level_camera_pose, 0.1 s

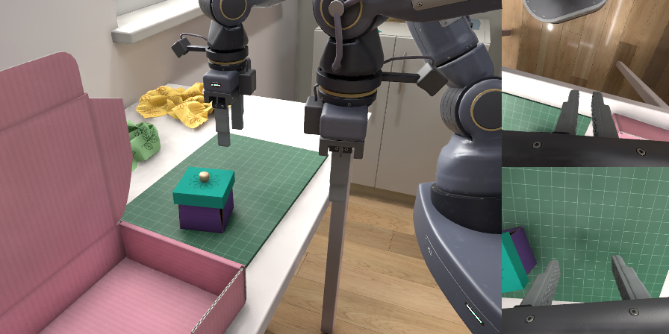R -44 352 726, 0 100 0, 31 0 95, 60. L 103 308 468, 0 100 0, -23 0 -97, 14. Base. Camera 1236, -1 51 86, 100 2 0
R489588431500600500531500595060 L526577367500600500477500403014 B500500500

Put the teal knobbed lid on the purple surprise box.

R490579435500600500530500595060 L526577367500600500477500403047
